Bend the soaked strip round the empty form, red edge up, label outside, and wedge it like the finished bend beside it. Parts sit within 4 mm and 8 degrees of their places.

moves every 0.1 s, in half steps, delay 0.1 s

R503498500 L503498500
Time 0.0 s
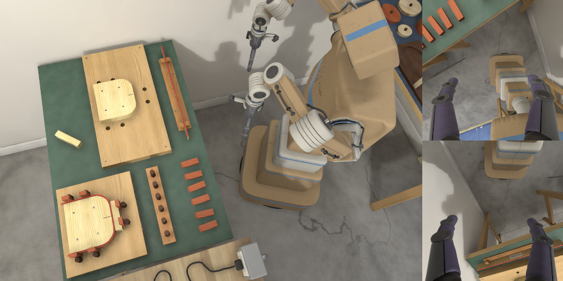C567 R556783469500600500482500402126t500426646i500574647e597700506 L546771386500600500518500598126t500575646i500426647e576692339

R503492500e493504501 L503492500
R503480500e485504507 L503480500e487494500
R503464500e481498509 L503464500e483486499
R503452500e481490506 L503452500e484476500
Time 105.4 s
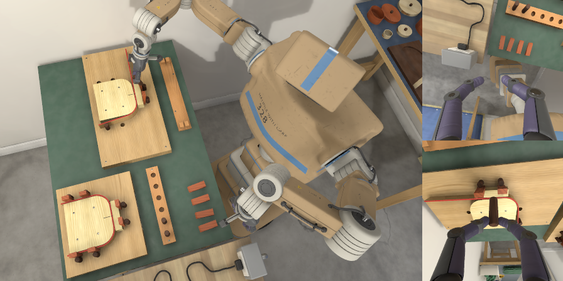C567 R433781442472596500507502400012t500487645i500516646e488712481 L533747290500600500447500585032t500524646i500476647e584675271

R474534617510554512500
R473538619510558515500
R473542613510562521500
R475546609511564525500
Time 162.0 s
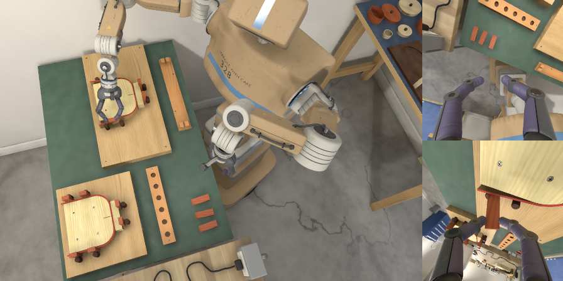C567 R410801397492583445587533537021t500481646i500518646e430719485 L518747331500600500434500575032t500524646i500476647e571675321

R496510501t500516493i500477490
R494510502t500520491i500472486
R493508504498500494500t500522490i500468484
R491504505494502490500t500524489i500465481
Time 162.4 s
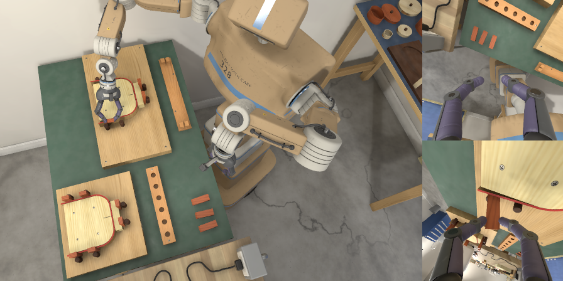C567 R408802397492583445587533537020t500482646i500518646e430720484 L518747331500600500434500575032t500524646i500476647e571675321

R491500505493502485500t500525488i500463479
R490500506491504484500
R490500506491504484500
R490500506491502484500
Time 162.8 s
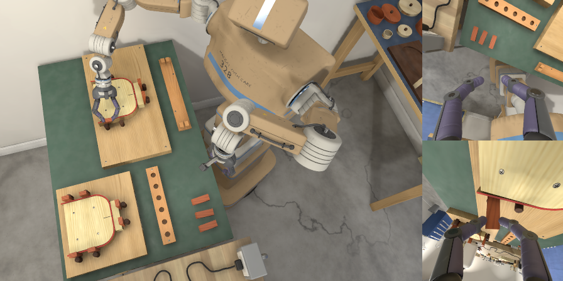C567 R406803398501580440591524533020t500482646i500518646e430722486 L517747331500600500434500575032t500524646i500476647e571675321

R490500506491502484500
R491500505491504484500
R491500505493504485500
R493502504493502485500
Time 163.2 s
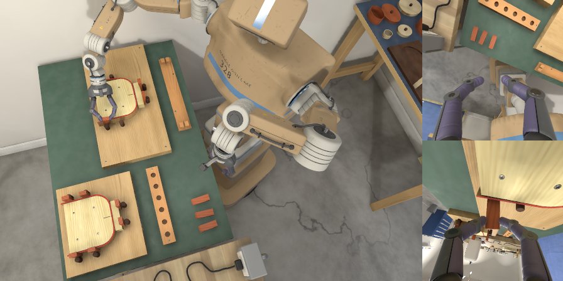C567 R404803399508576435594516530020t500482646i500518646e430724486 L517747331500600500434500575032t500524646i500476647e571675321

R494502502493500485500t500520491i500469484
R493504504493500485500t500517493i500474488
R493504504494500487500t500511496i500482493
R494504502494500487500
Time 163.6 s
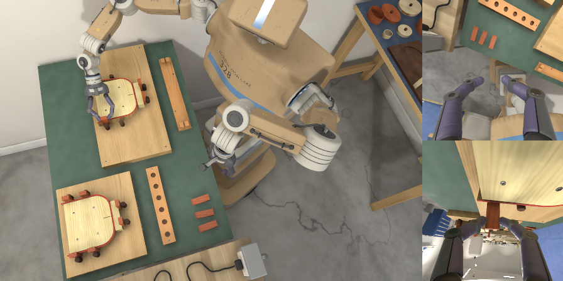C567 R401805400517570431595505529020t500481646i500518646e430728483 L517747331500600500434500575032t500524646i500476647e571675321

R500506503
R503508500
R503508500
R503506500t500513495
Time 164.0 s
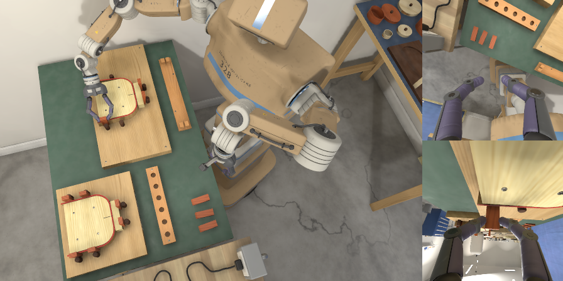C567 R401806400520569430596502529021t500481646i500518646e430730482 L517747331500600500434500575032t500524646i500476647e571675321

Rt500512496
R506500500500500500500t500514495i500479491
Rt500517493i500476489
Rt500520492i500473487
Rt500523490i500469484
Rt500525488i500466481
Rt500526487i500465480
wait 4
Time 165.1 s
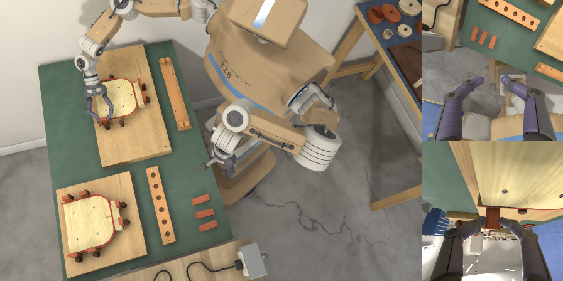C567 R401807400520568430596503529019t500482646i500517646e430731482 L517747331500600500434500575032t500524646i500476647e571675321

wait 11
R503500500
hold
hold
hold
hold
hold
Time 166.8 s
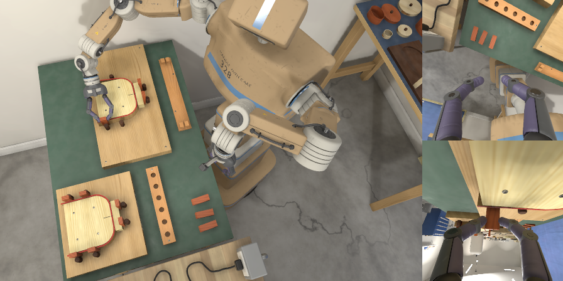C567 R401807400520568430596503530019t500482646i500517646e430731481 L517747331500600500434500575032t500524646i500476647e571675321

hold
hold
hold
hold
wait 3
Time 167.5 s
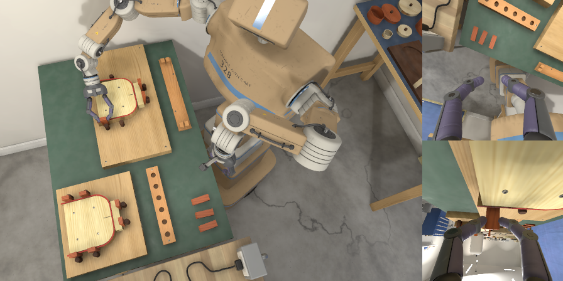C567 R401807400520568430596503530019t500482646i500517646e430731481 L517747331500600500434500575032t500524646i500476647e571675321

hold
hold
R503496500500500500500
hold
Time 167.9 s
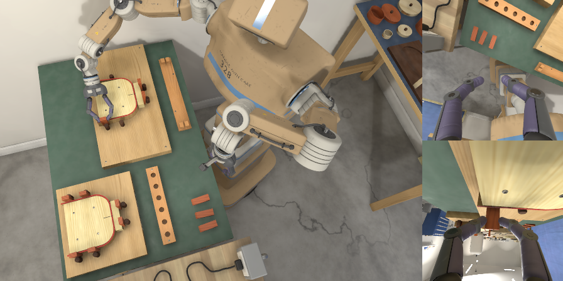C567 R401807400520568430595502530019t500482646i500517646e430731481 L517747331500600500434500575032t500524646i500476647e571675321

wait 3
Rt500514494i500479491
Rt500501500i500498500
Rt500498500i500502500
Rt500496500i500503500
Ri500503500
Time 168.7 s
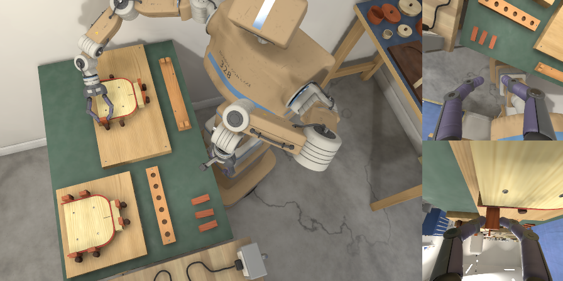C567 R400807400520568430595502530023t500480646i500519646e430731481 L517747331500600500434500575032t500524646i500476647e571675321

hold
hold
Rt500499500i500501500
R506486500i500502500
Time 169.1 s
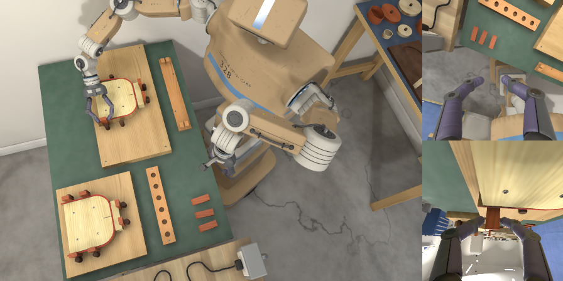C567 R400807400520568430596502530029t500477646i500522646e430731481 L517747331500600500434500575032t500524646i500476647e571675321

R504464502t500499500
R508450501503500500500
R519448494506500500500
R539448484508500501500
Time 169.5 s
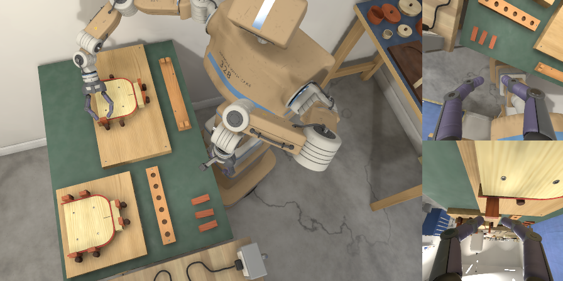C567 R401800400520569431596502529031t500476646i500524646e430728483 L517747331500600500434500575032t500524646i500476647e571675321

R569444472511498501500
R593438464514498501500
R609440458514498501500
R617444455514498501500
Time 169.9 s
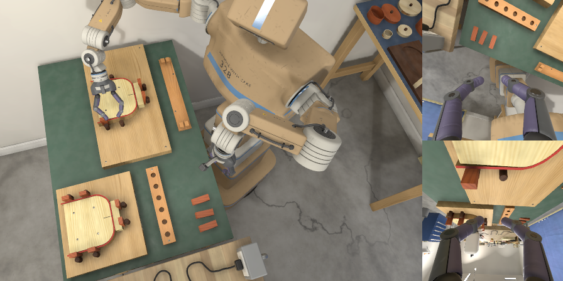C567 R420787393519576438595500530032t500476646i500524646e430718486 L517747331500600500434500575032t500524646i500476647e571675321

R621446454516498500500e499456453
R623450452517498501500
R623452452517498501500
R624454454516498500500 L502512499498502504500
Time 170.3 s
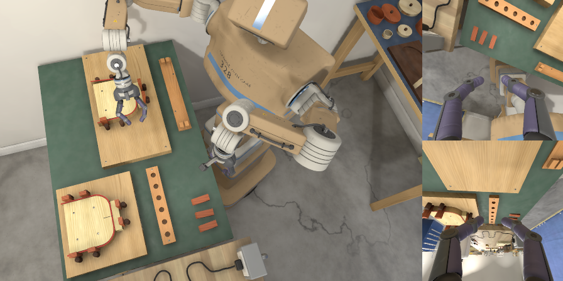C567 R443778384518582446595499530032t500476646i500524646e430711478 L517747331500600500434500575032t500524646i500476647e571675321

R624456454516498500500 L499542496497508508500e511510485
R624458451516498500500 L498576491495512515500e517516477
R618466453516498500500 L498602489493516519500e516536463
R606476461516498500500 L498618489493518522500e505566448
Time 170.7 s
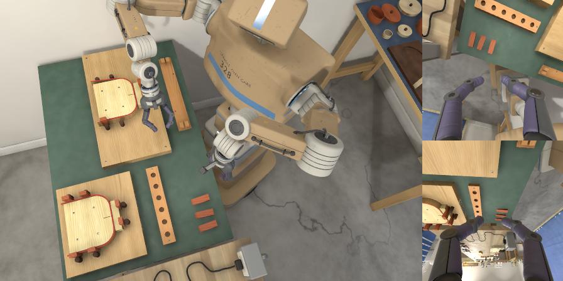C567 R469769374518588456595496531032t500476646i500524646e435700457 L516759329493600496439498579032t500524646i500476647e573677318

R586488468514498501500 L495626488490520525500
R563502478511498501500 L492630488488520526500
R535512488507500499500 L494626490488520523500
R516514497504500499500 L494626490487518522500
